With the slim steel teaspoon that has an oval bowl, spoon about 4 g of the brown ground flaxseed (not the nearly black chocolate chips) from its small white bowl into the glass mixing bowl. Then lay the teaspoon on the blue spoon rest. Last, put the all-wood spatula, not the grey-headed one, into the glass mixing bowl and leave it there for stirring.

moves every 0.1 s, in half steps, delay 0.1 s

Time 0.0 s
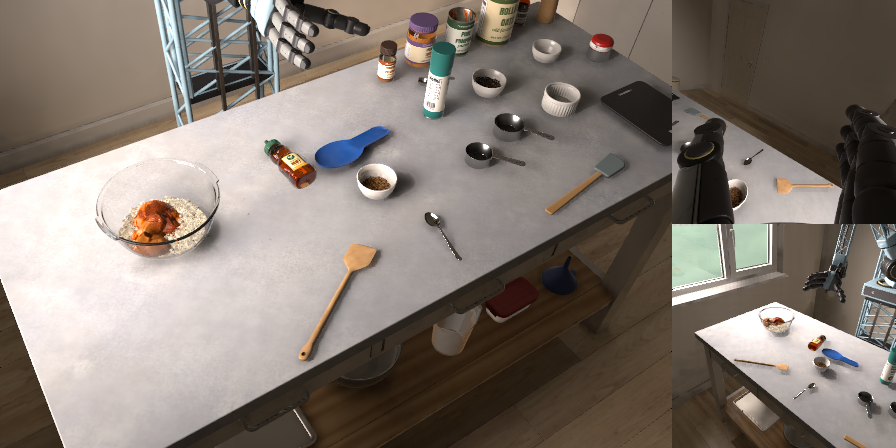C548 R503668516579507440443472423152t500408676i530590678m500590678r470590678e425555593

hold
Ri500503499r500503499
Ri500513494r500513494
Ri500520490r500520490
Ri500528483r500528483
Ri500521485r500521485
Ri500511491r500511491
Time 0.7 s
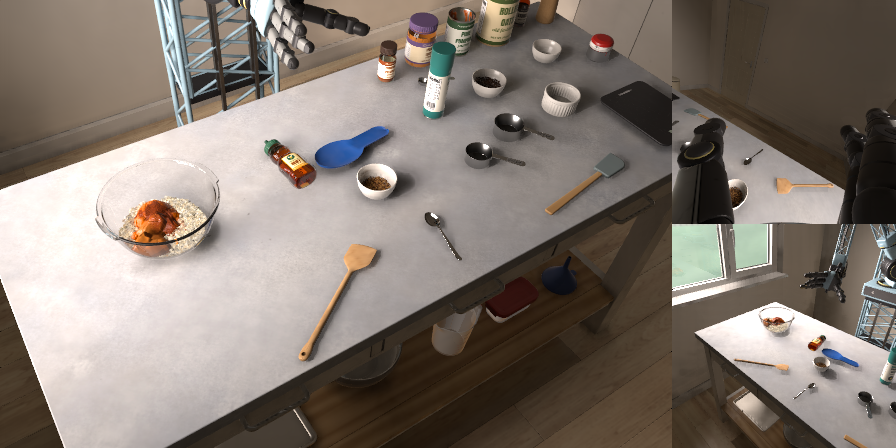C548 R503668516579507439443472423152t500407676i530616665m500590678r470616665e425555593

Ri500505496r500505496
Ri500503497r500503497
Ri500507494r500507494
R506506498503502503500t500504500m500497500
R516516491509504507500t500507500m500493500
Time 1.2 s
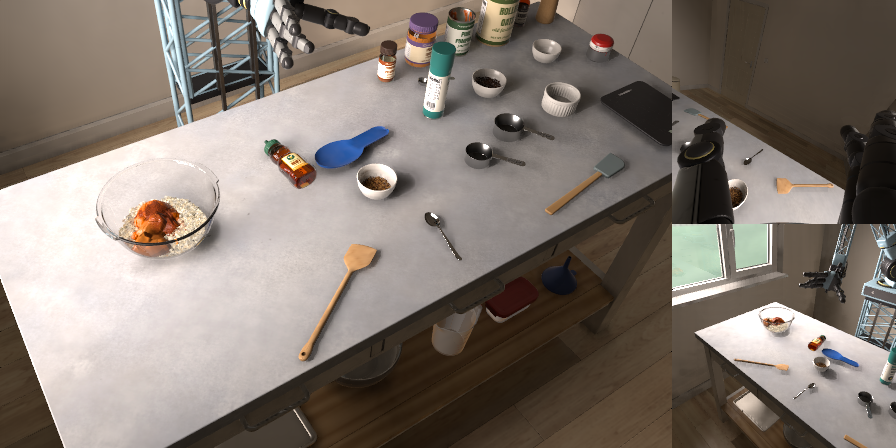C548 R503668516579507439443472423152t500408676i530620661m500590678r470620661e425555593

R535534481520510511500t500510500m500490500
R557554470532514519500t500510499m500490499
R571568463541518526500t500509499m500490499
R578574458546522531500t500508500m500490500
R576572459546524531500t500507500m500490500
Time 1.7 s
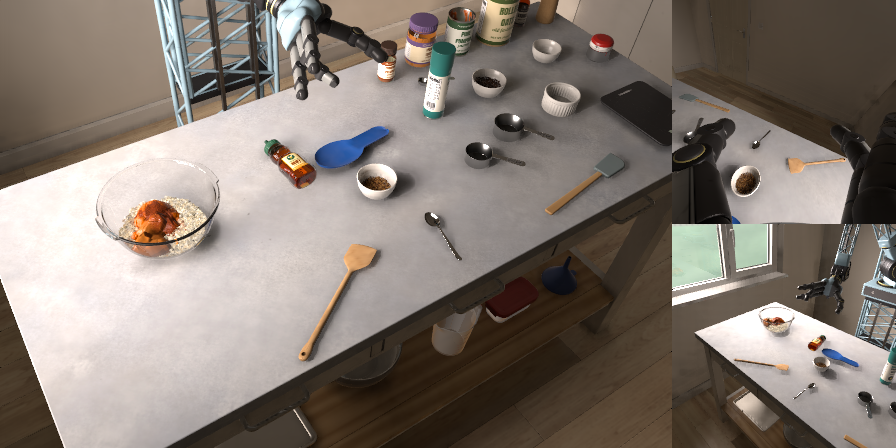C548 R515681508570533437438483423129t500422676i530625657m500574678r470625657e434554593

R572568461543522530500t500506500m500489500e573506489
R566560466540518527500t500507500m500489500e567512483
R552548474533514521500t500507500m500489500e569512488
R542536480524512516500t500508499m500489500e575508499
R534532483520510516500t500508500m500489500e577508502
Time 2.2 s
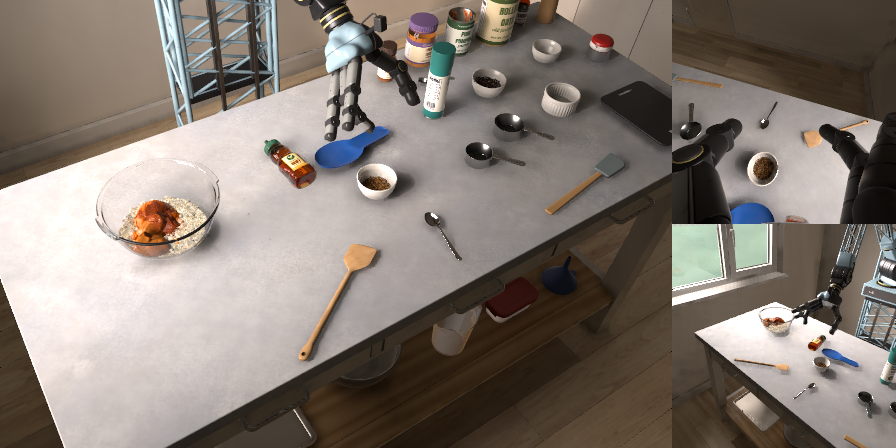C548 R531697499551566444429495430103t500431676i530625657m500558678r470625657e451557589

R533530482519510514500t500509500m500488498e574512499
R536536478521510515500t500509500m500488492e575520492
R547546472527514519500t500510500m500489487
R560556466532516524500t500509500m500490485
R564560462534516525500t500509500m500491490e558570437
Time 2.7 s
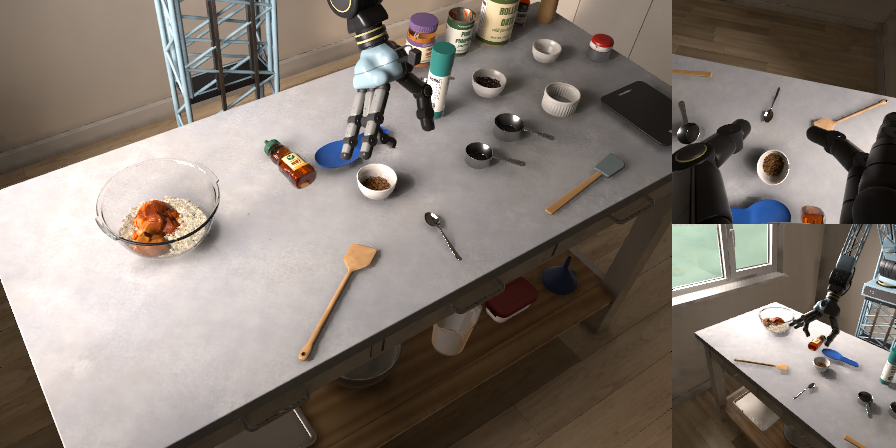C548 R541708494536582456423499436071t500444676i530625657m500538668r470625657e469562586

R562562461534516525500t500509495m500490495
R553558460533516523500t500511490m500490499
R556556468532514519500t500511486m500494500
R552552469529514518500t500510486m500495500
R550550470527514517500t500510491
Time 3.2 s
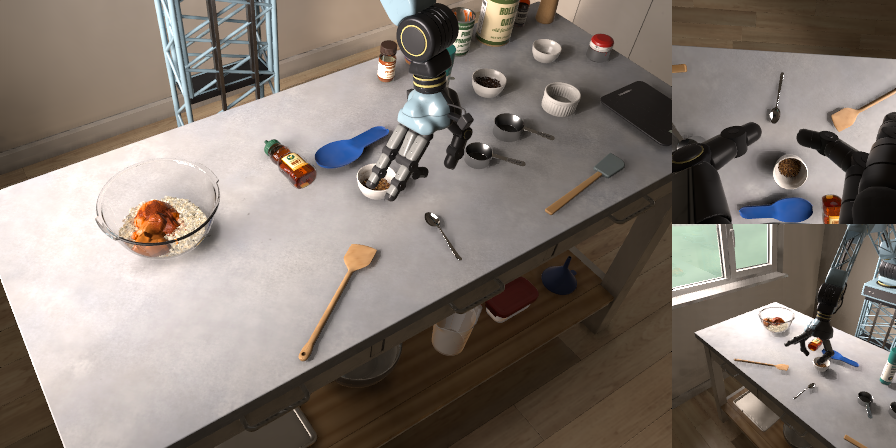C548 R556724485514597480415501448042t500460665i530625657m500526660r470625657e483584568

R544552471524512516500t500508495
R540556472521508513500t500507499
R538558471517508510500t500506500
R531560472511506506500t500503501
R526562474t500503500i500499501m500497499r500499501e515594470
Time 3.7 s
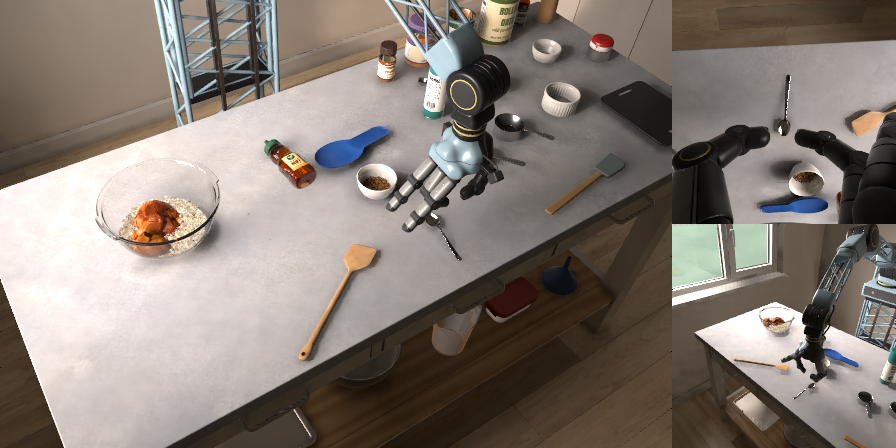C548 R567738478501600499410500456028t500472657i530625657m500523660r470625657e496613556

R515550479t500500501i500499500m500500499r500499500e498568475
R506532484t500501500m500500499e494544481
R503514492t500502500i500502498m500501501r500502498
R502504499i500503497m500501501r500503497
Ri500503497r500503497
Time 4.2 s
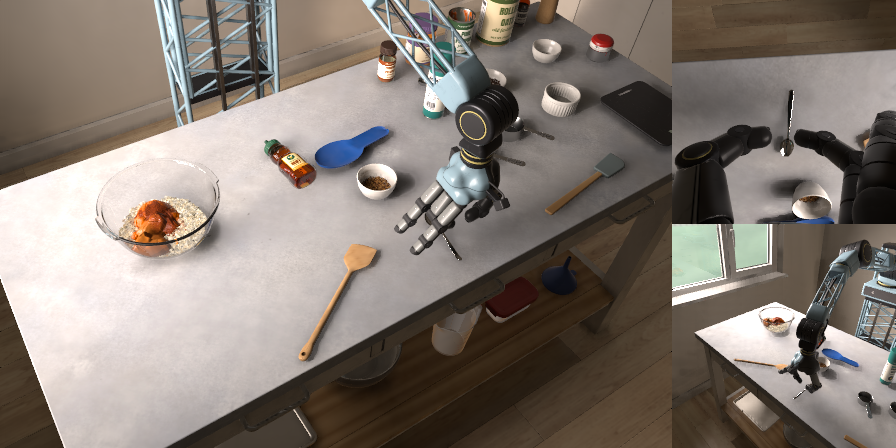C548 R570747474500600500410500457026t500473658i530621660m500523660r470621660e498629550

Ri500505496r500505496
Ri500505496r500505496
R500508496
R501518491t500501500m500499500e496526491
R500538480t500502499i500500499m500497499r500500499e490554482
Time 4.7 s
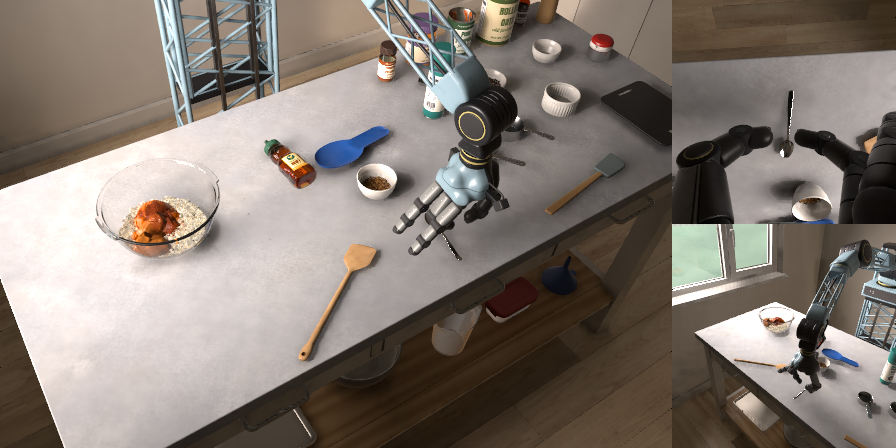C548 R570748473500600500410500456025t500474658i530624657m500523660r470624657e498629550

R499552472500502500500t500501500m500499500e491576478
R498560475e493582479
R499558483i500501499r500501499e496572484
R501546491i500501500r500501500e494550492
R498532496e495532493
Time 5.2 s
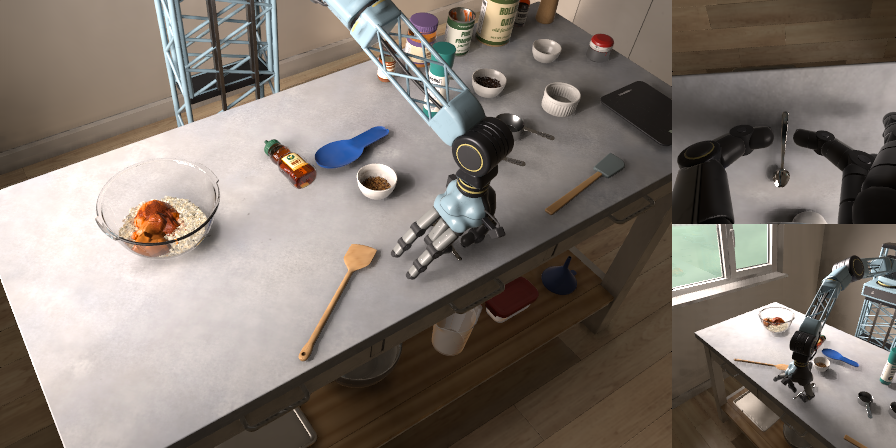C548 R570761468500600501410500457023t500475658i530624657m500522660r470624657e496647546

R499520498e496520495
R499514498e499512498
hold
R498514501t500500501m500501501
hold
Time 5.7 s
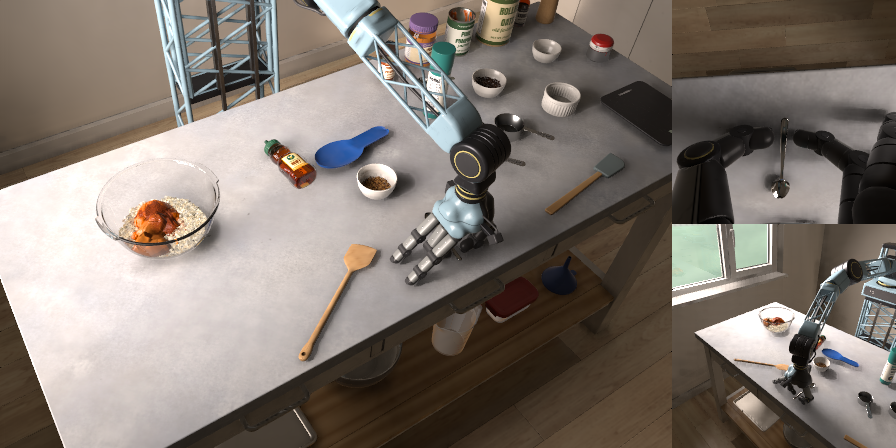C548 R570764468501600500410500457022t500476657i530625657m500521659r470625657e496651545

Rm500502502
Rm500500502
R498508501t500504501m500497501
R498502501m500496501
Rt500504501m500496501
R501502502t500504501m500496501
Rm500496500
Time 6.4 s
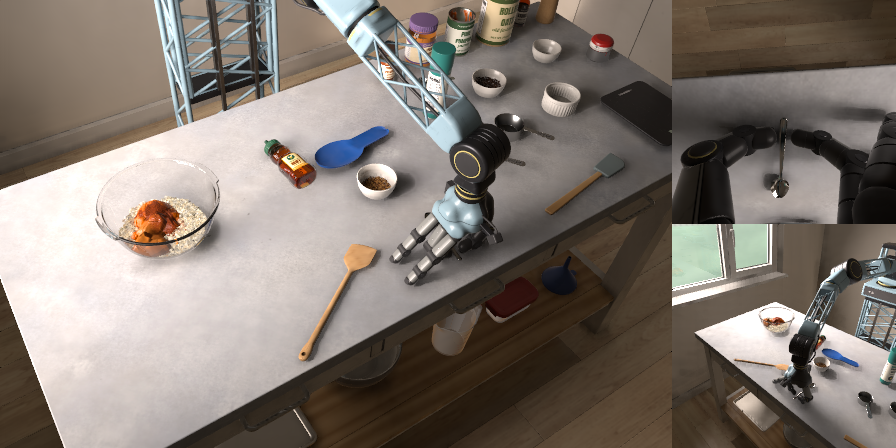C548 R569764468500600500410500457016t500479658i530625657m500518660r470625657e495651545

Rt500503500m500495500
Rt500504500m500495500
Rt500504500m500495500
Rt500504500m500495500
Rt500504500m500495500
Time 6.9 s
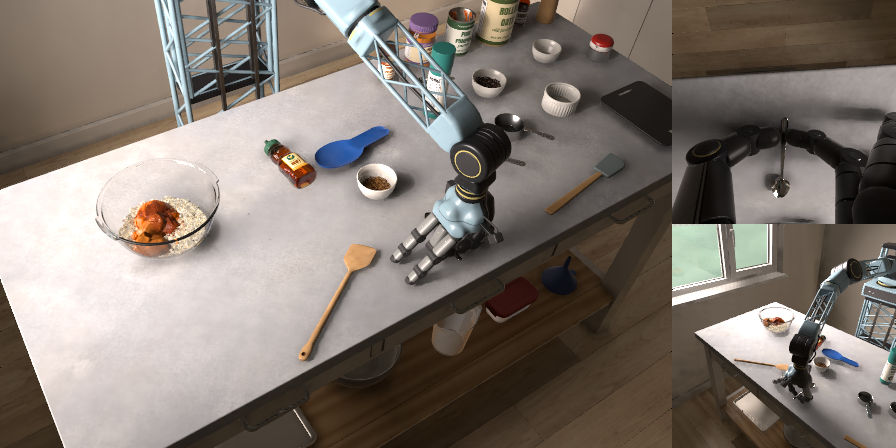C548 R570764468500600500410500457004t500484658i530625657m500511660r470625657e495651545

Rt500504500
Rt500502499m500496498
Rt500504497i500497503m500492495r500497503
Ri500495504r500495504
Rt500506497i500495504m500490495r500495504
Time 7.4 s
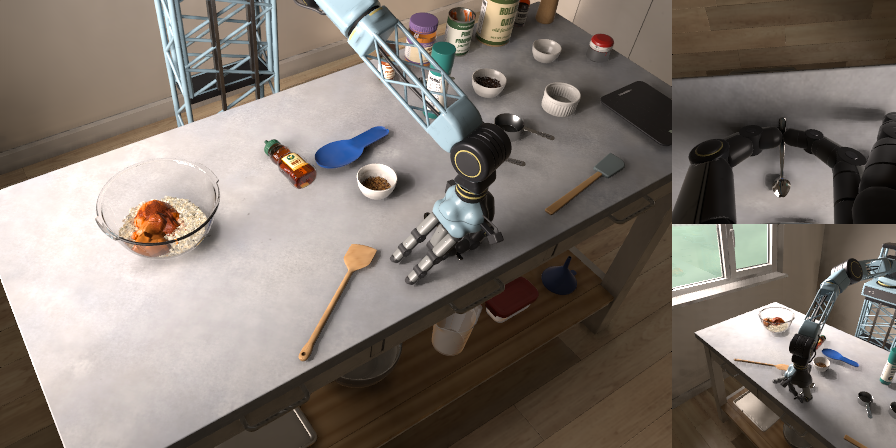C548 R570764468500600500410500457000t500485658i530624658m500509660r470624658e495651545

Ri500496503r500496503
Ri500494505r500494505
hold
hold
R500498500i500497502r500497502
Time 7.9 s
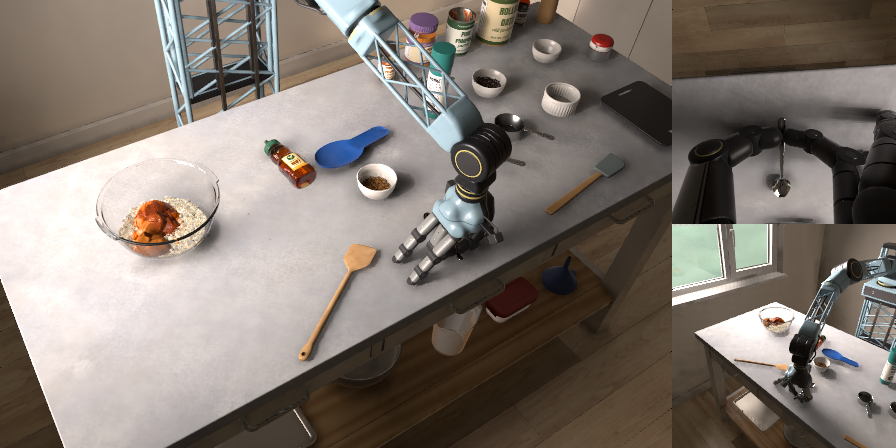C548 R569764468500600500410500457000t500485658i530619662m500509660r470619662e496651545

R500492500
R500482500
R498474501i500496502r500496502
R498456501
R497444503497502499500t500503498i500498501m500494496r500498501
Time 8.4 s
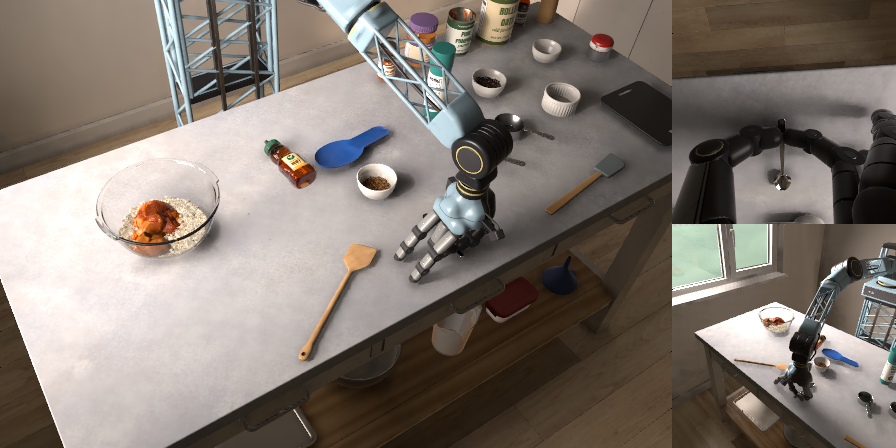C548 R569760468500600500410500457000t500486658i530614665m500508660r470614665e495648545

R490440507492502497500i500502499m500495497r500502499
R477446512486504493500
R468454516481506491500i500503498r500503498
R462458523478506490500e449380517
R460460528477506488500e449384524
